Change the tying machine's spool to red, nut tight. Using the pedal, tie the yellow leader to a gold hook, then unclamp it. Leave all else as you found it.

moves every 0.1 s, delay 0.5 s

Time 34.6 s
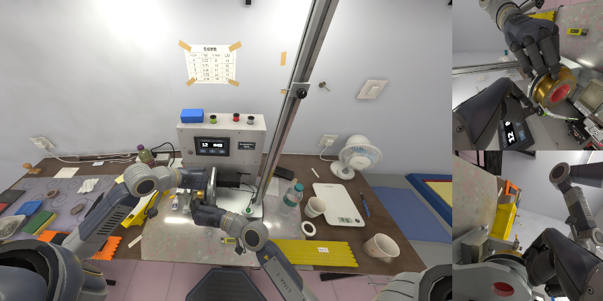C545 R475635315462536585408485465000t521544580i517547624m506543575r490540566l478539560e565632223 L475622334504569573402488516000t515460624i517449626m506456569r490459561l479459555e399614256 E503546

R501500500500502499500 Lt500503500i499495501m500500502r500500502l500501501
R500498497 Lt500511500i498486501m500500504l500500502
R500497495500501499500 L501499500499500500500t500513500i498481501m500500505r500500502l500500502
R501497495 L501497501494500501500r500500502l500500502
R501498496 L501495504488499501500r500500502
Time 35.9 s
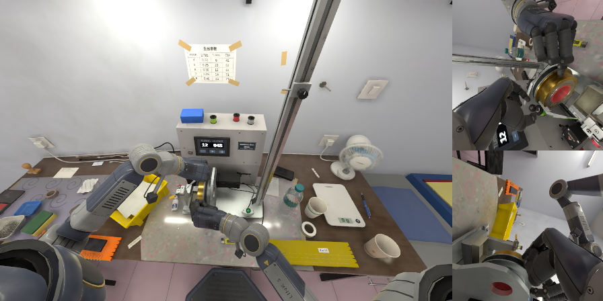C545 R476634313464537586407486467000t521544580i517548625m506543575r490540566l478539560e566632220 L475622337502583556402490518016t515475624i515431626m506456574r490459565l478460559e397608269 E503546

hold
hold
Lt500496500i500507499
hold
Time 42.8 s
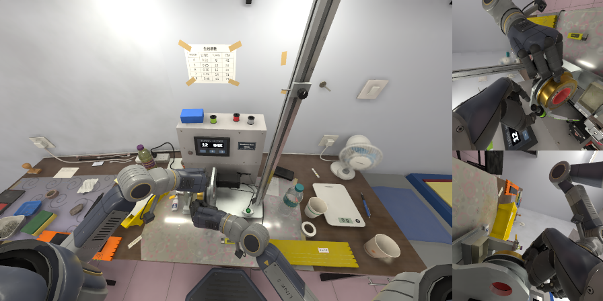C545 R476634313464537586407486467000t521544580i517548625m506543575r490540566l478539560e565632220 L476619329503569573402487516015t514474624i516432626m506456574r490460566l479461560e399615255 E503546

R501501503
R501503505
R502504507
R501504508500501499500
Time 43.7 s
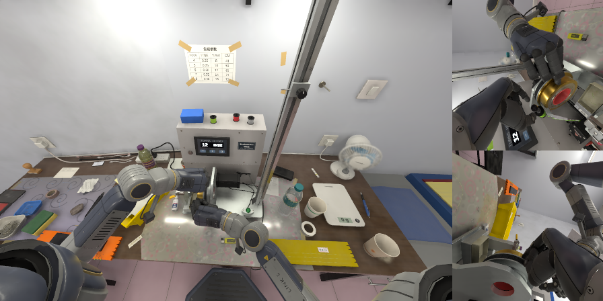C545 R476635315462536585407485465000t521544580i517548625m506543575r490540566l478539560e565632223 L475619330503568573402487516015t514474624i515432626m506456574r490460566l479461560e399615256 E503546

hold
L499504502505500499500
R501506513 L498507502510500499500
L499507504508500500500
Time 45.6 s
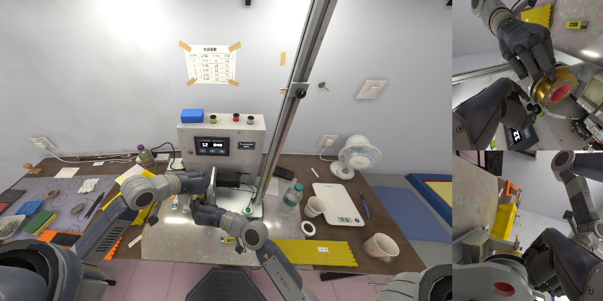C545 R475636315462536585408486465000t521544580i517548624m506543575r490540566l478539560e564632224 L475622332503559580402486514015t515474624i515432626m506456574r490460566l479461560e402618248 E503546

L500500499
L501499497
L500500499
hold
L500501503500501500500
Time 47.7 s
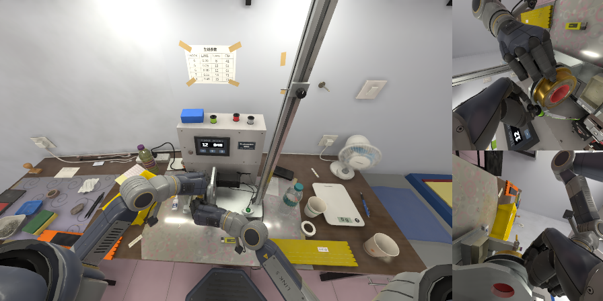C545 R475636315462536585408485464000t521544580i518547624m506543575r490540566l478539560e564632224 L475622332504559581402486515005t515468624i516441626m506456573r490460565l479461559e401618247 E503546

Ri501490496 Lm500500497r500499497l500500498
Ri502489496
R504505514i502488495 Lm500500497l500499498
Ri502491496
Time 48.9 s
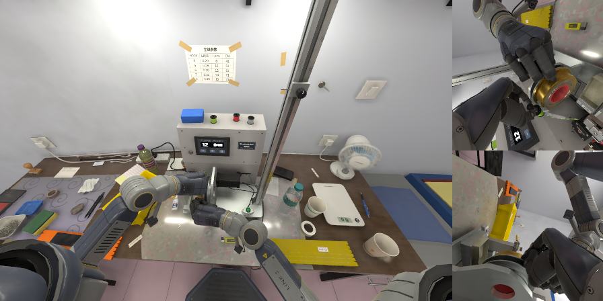C545 R475636316461536585408485464000t521543581i519543623m506543575r490540566l478539560e564633224 L475622332504559581402486515004t515468624i516441626m507455563r490459557l479460552e402618247 E503546

Ri500495498 Lt500502500i500498500r500501500
Ri500496498 Lt500503500i500497500
hold
Ri501495497 Lt501500500
Ri500495498 Lt500499500i499498500m500500504r500501504l501501503
Ri500496498 Lm500501504
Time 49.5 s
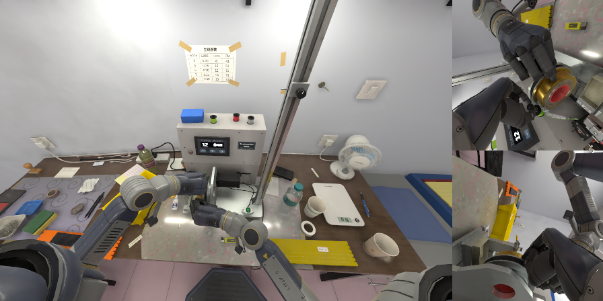C545 R475636315461537585408486464000t521544580i518545623m506543575r490540566l478539560e564632224 L475622332504559581402486515006t515469624i516439626m507456563r490458556l478459552e401618247 E503546

Ri500495498 Li500499500m500501508r500501507
Ri501494497 Lm500500505l500500505
Lt500501500m500500503r500500504
Ri501493497 Lm500500502r500500502
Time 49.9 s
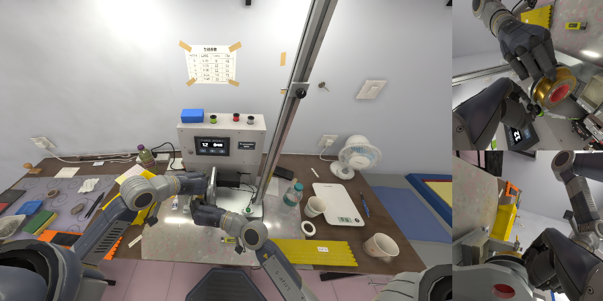C545 R475636315461537585408486464000t521544580i518546623m506543575r490540566l478539560e564632224 L475622332504559581402486515009t515471624i516437626m507456563r490458557l478460552e401618247 E503546

L501501503500501501500m500501503
Ri501493497 L501501503500505507500m499500502r500500501l501500501
Ri501492496 L501502503500510513500m499500502
L501502503500512516500m500499502
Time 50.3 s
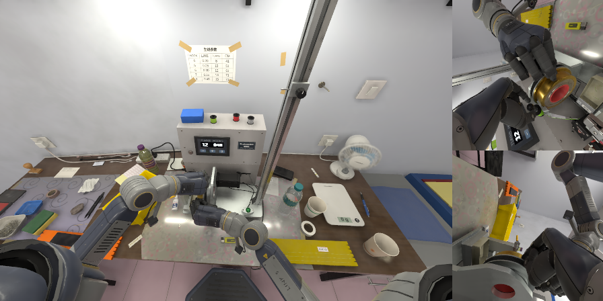C545 R475636315461537585408486464000t521544580i518545623m506543575r490540566l478539560e564632224 L475622332504559581402486515009t515470624i515435626m507457570r490460564l478461557e401618247 E503546

Ri502491496 L500501503501512517500
Ri502491496 L501501503501512517500
L501501503501514519500
Ri501490495 L501501503501515521500
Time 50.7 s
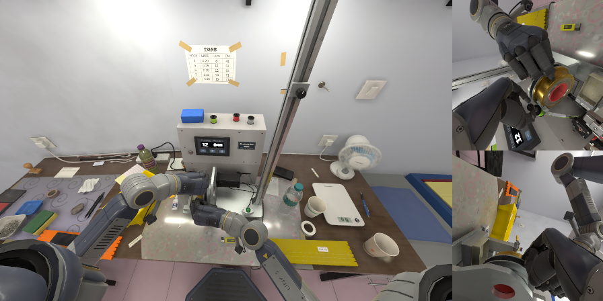C545 R475636315461537585408486464000t521544580i518545623m506543575r490540566l478539560e564632224 L475622332504559581404479520010t515471624i515435626m506457573r490460566l479461559e400617250 E503546

L501501504500515521500
L501501503500516522500
Ri501490495 L501501503501517524500
Ri501489495 L501501503501518524500
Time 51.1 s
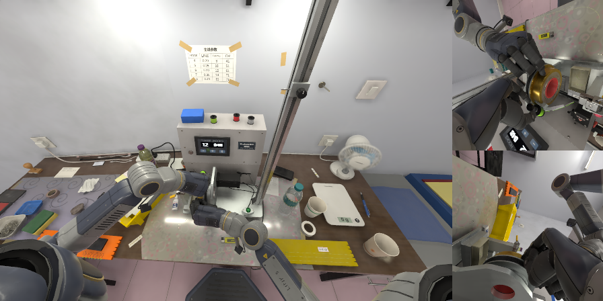C545 R475636315461537585408485464000t521544580i518544623m506543575r490540566l478539560e565632224 L475622332504559581418455537010t515471624i515435626m507456574r490460566l479461560e395608265 E503546

R506504514i501490495 L502501503501518524500
L501501503501518524500
L501502503501518525500
Ri502492496 L501502503501517525500
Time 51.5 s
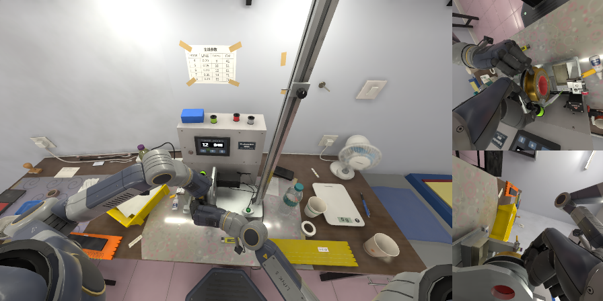C545 R475636315461537585408485464000t521544580i519544623m506543575r490540566l478539560e565632224 L475622332504559580449432553010t515471624i515435626m507456574r490460566l479461560e394595282 E503546

R505504514i502491496 L502501502501517524500
L502501502501518524500
Ri502492496 L501501502501518524500
L500501503501517524500
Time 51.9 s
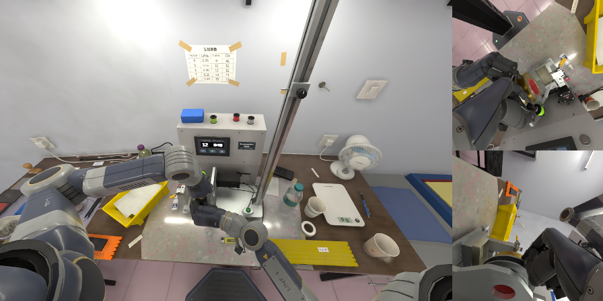C545 R475636315461537585408485464000t521544580i518544623m506543575r490540566l478539560e565632224 L475622332504559580493420559010t515471624i515435626m507456575r490460566l479461560e400581298 E503546

Ri501493496 L500501503501517525500
Ri501494497 L500501502501518525500
L500502502501518524500
Rl499500499 L501501502500497496500
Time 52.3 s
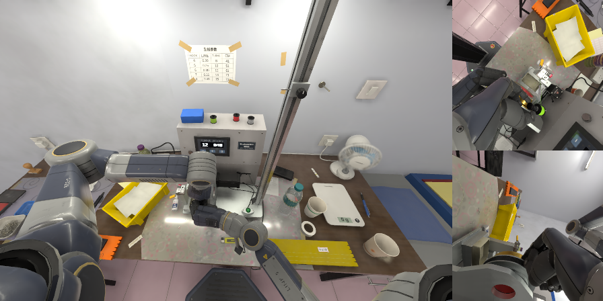C545 R475636315461537585408486464000t521544580i518544623m506543575r490540566l478539560e564632224 L476622332504559580539425553010t515471624i515435626m507456575r490460566l479461560e411571310 E503546

L500501502i500502499
Ri501492496
Rl499499500
Ri502492496
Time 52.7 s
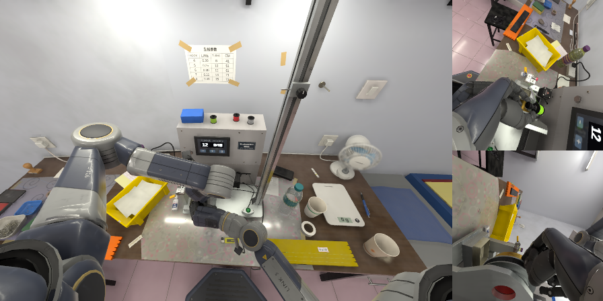C545 R475637315462537585408486464000t521544580i518544623m506543575r490540566l479539560e565632224 L476622332503560580576446537010t515471624i515435626m507456575r490460566l479461560e425563317 E503546

Lt500505500i499496500
Ri501491496 L501502502500499498500t500510500i499490500r499500500
Ri499488494l499500501 L501502502500498497500i499489499e498495500
Ri498491495e496502505 L501502502500497497500i500493500e499493500
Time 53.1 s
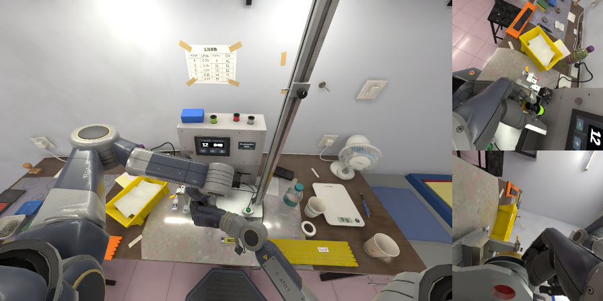C545 R475636315462537585408486464000t521544580i518544623m506543575r490540566l478539559e565632223 L476622332503560580569441542010t515471624i515435625m507456575r490460566l479461560e424564316 E503546

L501501503500497497500i500499500
Ri503490495 L501501503500498497500e497496499
L501502502500498497500e497493500
Rl499501500 L500501502500497497500r501500501e497493500
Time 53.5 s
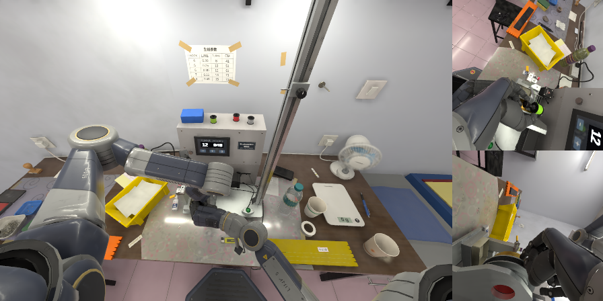C545 R475636315461536585408486464000t521544580i523543623m506543575r490540566l478538559e565632224 L476622332503560580567440543020t515478624i515429625m507456575r490460566l479461560e423564316 E503546

L501501502500497496500
Ri503491496 L501501503500498497500e497496499
L501501503500499498500
Ri502493496
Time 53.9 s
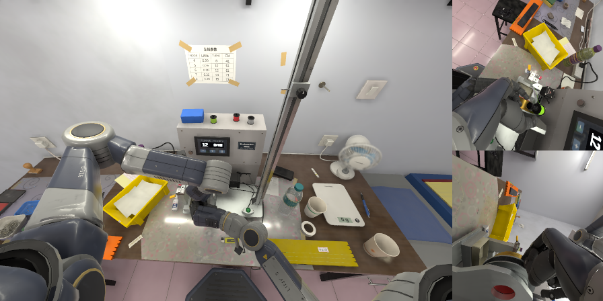C545 R475636315461536585408486464000t521544580i518542622m506543575r490540566l477538560e565632223 L476622332503560580563437545025t515481624i515425625m507456575r489460566l479461560e422562316 E503546

Ri501495497 Lr500500499
Ri500496497l501500500
hold
Ri500495498
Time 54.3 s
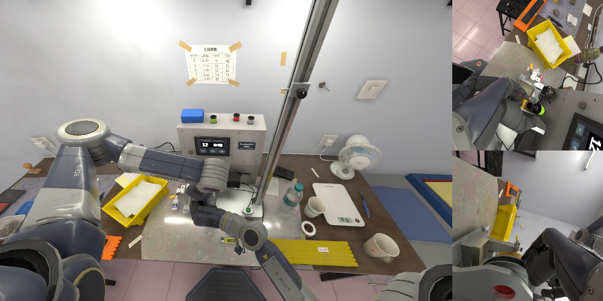C545 R475636315461537585408486464000t521544580i518542622m506543575r490540566l477539560e565632223 L476622332504560580558434547025t515481624i515425625m507456575r490460567l479461560e421560315 E503546

Ri499497499
Ri500495498l501499500 Lr499500500
hold
hold
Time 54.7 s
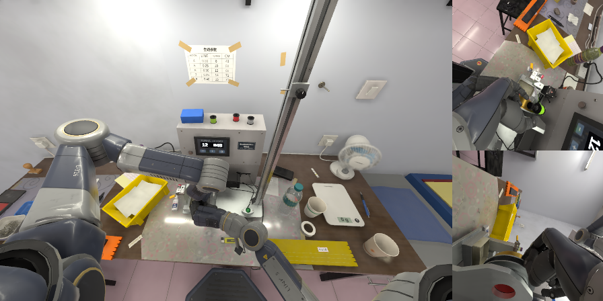C545 R475636315462537585408486464000t521544580i518544623m506543575r490540566l477539560e564632223 L476622332504560580558433547025t515481624i515425625m507456575r490460566l479461560e421560315 E503546

hold
L500501502
Rl499500500
hold
Lr500499500
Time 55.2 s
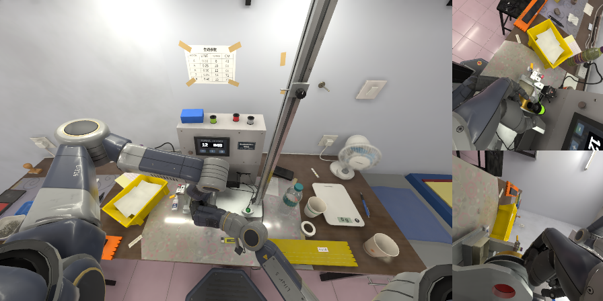C545 R475636315462537585408486464000t521544580i518543623m506543575r490540566l478539560e564632223 L476622332504560580558433547025t515481624i515425625m507456575r490460566l479461560e421560315 E503546

hold
Rl500500499 Lr501500500
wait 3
L501501502
hold
L500501502
Rl500501500 Lr499500500
hold
L500501502500503504500
Rl499500501 L500501502500509512500
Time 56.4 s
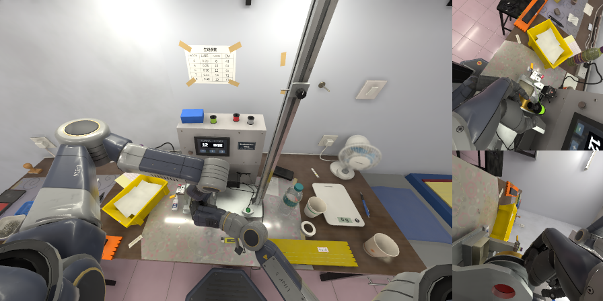C545 R475636315462537585408486464000t521544580i518543623m506543575r490540566l478539559e564632223 L476622332504560580558434547025t515481624i515425625m507456575r491460566l479461560e421560315 E503546

L499502502501514518500
Ri500496498 L500501503500496494500
Rl500499500 L501501503499489486500
R503502515 L499501502
Rl500499499
hold
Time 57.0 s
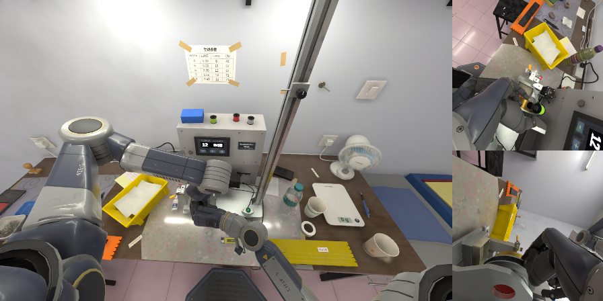C545 R475636315462537585408486464000t521544580i518543622m506543575r490540566l478540560e565632223 L476622332503560580566439544025t515481624i515425625m507456575r490460566l479461560e424558316 E503546

L501501503500500499500t500508500i500492500
L501501503500499498500t500510500i500490500
L500501502500498497500r501500500
L500501502500498497500
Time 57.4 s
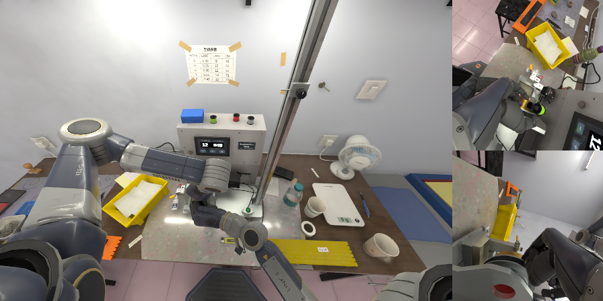C545 R475636315462537585408486464000t521544580i518543622m506543575r490540566l478539560e565632223 L476622332503560580561436547025t515481624i515425625m507456575r490460566l479461560e422559316 E503546

L500501503500498497500
Rl500501500 L500501503500497497500
Ri501495497 L500501502499497497500
L501501502499498497500r499500500
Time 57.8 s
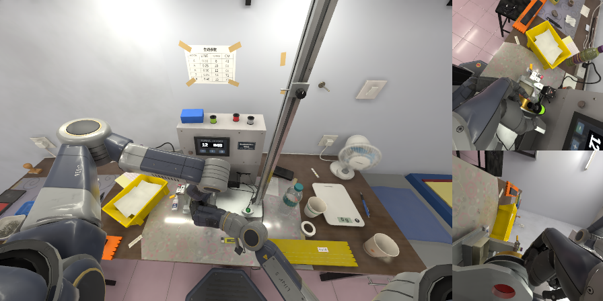C545 R475636315462537585408486464000t521544580i518543623m506543575r490540566l478538559e564632223 L476622332503560580559435547034t515487624i514419625m507456575r490460566l479461560e421560315 E503546

Ri501494497 L501501503500498496500
Ri500495498 L500502503500498497500
hold
Ri501493497
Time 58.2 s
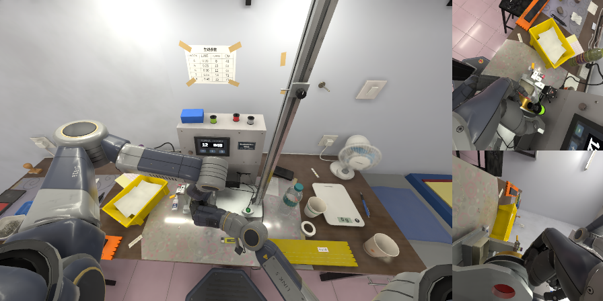C545 R475636315461537585408486464000t521544580i518543623m506543575r490540566l478539559e564632223 L476622332503560580554432549040t515491624i515415625m507456575r491460566l479461560e419560315 E503546

hold
Ri502492496
hold
hold
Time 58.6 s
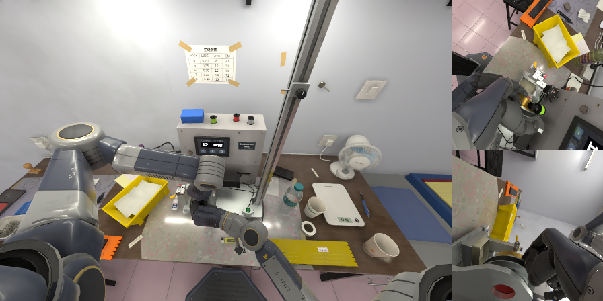C545 R475636315461537585408486464000t521544580i518543622m506543575r490540566l478539559e564632224 L476622332504560580549429551040t515491624i515415625m507456575r490460566l479461560e418561314 E503546

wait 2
L501501503500503504500
L500501502500510513500
L500501502501514520500
Rl500499500 L500501502501516522500
L500502502501516522500
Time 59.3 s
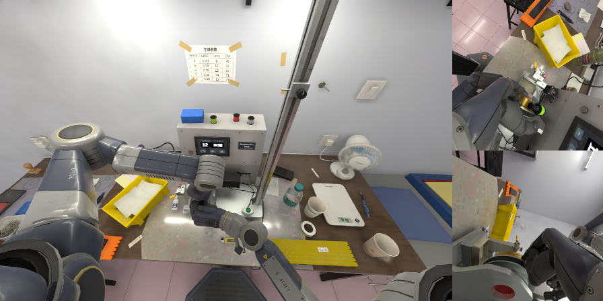C545 R475636315461537585408485464000t521544580i518542622m506543575r490540566l478539559e565632224 L476622332504560580549429551040t515491624i515415625m507456575r490460566l479461560e418562314 E503546

L499502503501517522500
L499501502499495493500
L499501501
Ri502492496
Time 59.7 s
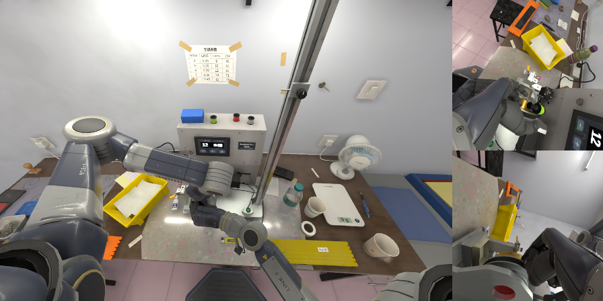C545 R475636315462537585408486464000t521544580i518542622m506543575r490540566l478539560e565632224 L476622332503560580570442541040t515491624i515415625m507456575r490460566l479461560e424559316 E503546

hold
Rl499500500
L501501502501498497500e499496499
L500501502500493491500e492489497
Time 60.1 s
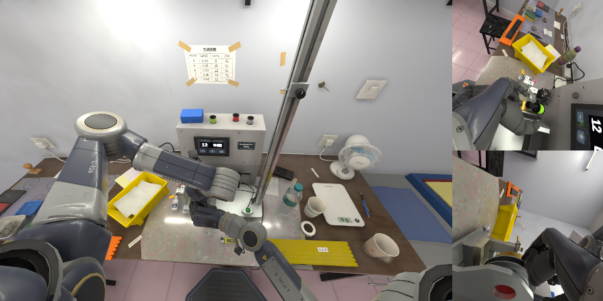C545 R475636315462537585408486464000t521544580i518543623m506543575r490540566l478539560e564632223 L475622332502561579575447539040t515491624i515415625m507456575r490460566l479461560e429557318 E503546

L500501502499490486500
L501501503500489485500e482501494
L501501503500489485500r501500500
L500501503499489485500
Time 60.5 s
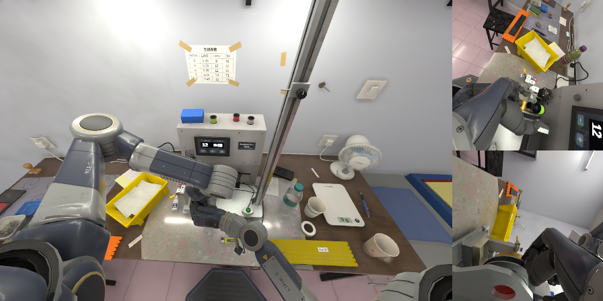C545 R475636315461537585408486464000t521544580i518542622m506543575r490540566l478538559e564632223 L476622332503561579575446539040t515491624i515415625m507456575r490460566l479461560e428558318 E503546

L500501503499491488500
L501501503499496494500r499500500
L502502502500499498500r499500500
hold
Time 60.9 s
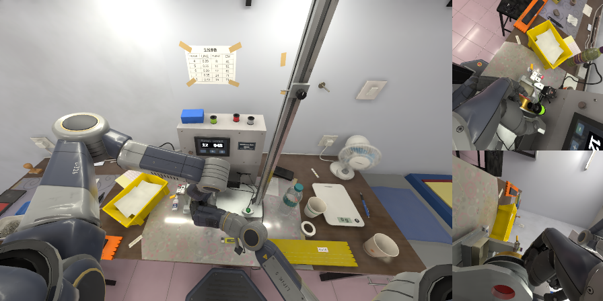C545 R475637315461537585408486464000t521544580i518542622m506543575r490540566l477538559e565633223 L476622332503560580556433549040t515491624i515415625m507456575r490460566l479461560e422556316 E503546

L502501503i500501500
Lt500494500i500506500
hold
hold
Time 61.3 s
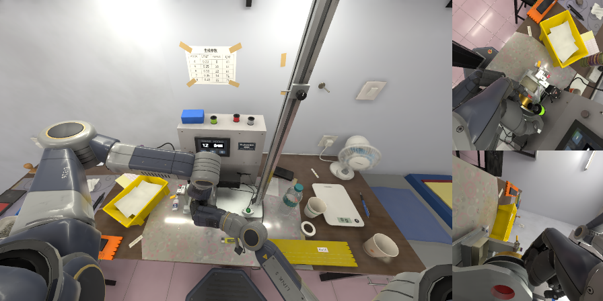C545 R475637315461537585408486464000t521544580i518542622m506543575r490540566l477538559e565632224 L476622332504561580540426554040t515491624i515415625m507456575r490460566l479461560e415559313 E503546

Lt500497500i499505500
L501501503t500497500
Lt500497500i499505500
Lt500496500
Lt500496500i499505500
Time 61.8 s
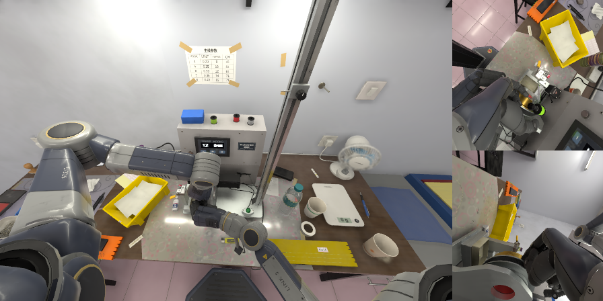C545 R475637315461537585408486464000t521544580i518542622m506543575r490540566l477538559e565632224 L476622332504560580540426554034t515487624i516419625m507456575r490460566l479461560e415559313 E503546

hold
Lt500497500
L501501503t500497500i500506499
Lt500497500
Lt500497500i500501499
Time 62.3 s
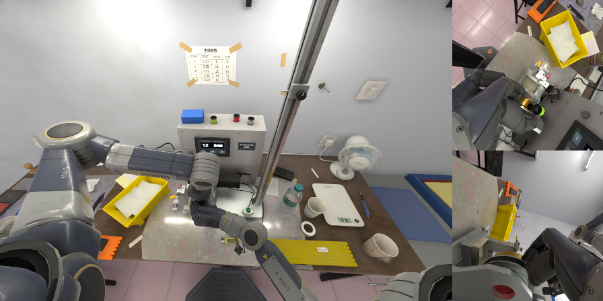C545 R475637315461537585408486464000t521544580i518542622m506543575r490540566l477538559e565632224 L476622331504560580540426554029t515483624i516421626m507456575r490460566l479461560e415559312 E503546

Lt500497500
Lt500497500i499500500
L501501503499500501500t499497500i499500500
Lt499497500i499500500
Lt500497500
